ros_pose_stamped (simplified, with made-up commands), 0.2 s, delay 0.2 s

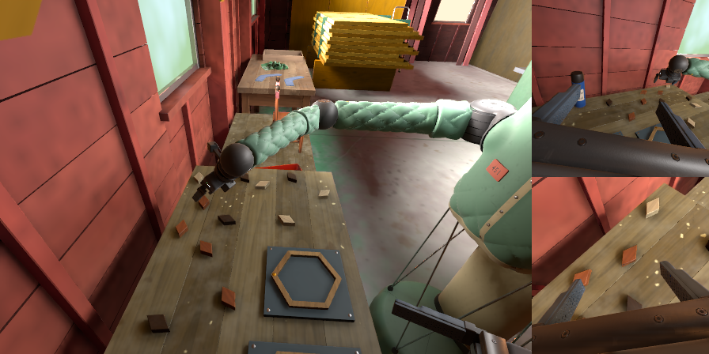R 1007 -103 135, 48 -41 -78, -61 -79 5, 110. L 699 444 338, 85 -51 -11, -52 -84 -12, 110. Base. Camera 857 552 657, -4 -81 -59, -100 3 3
right_pose: {position: {x: 1.0067, y: -0.1027, z: 0.1347}, orientation: {x: 0.895, y: -0.295, z: 0.308, w: 0.129}}
right_gripper: {position: 0.1100}
left_pose: {position: {x: 0.6990, y: 0.4442, z: 0.3376}, orientation: {x: 0.704, y: -0.242, z: 0.653, w: 0.137}}
left_gripper: {position: 0.1100}
base: {forward: 0.0000, left: 0.0000, turn_left: 0.000}

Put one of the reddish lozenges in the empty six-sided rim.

right_pose: {position: {x: 1.0293, y: -0.1326, z: 0.1589}, orientation: {x: 0.834, y: -0.366, z: 0.370, w: 0.182}}
left_pose: {position: {x: 0.6988, y: 0.4442, z: 0.3380}, orientation: {x: 0.704, y: -0.243, z: 0.653, w: 0.137}}
base: {forward: -0.0001, left: -0.0001, turn_left: 0.000}
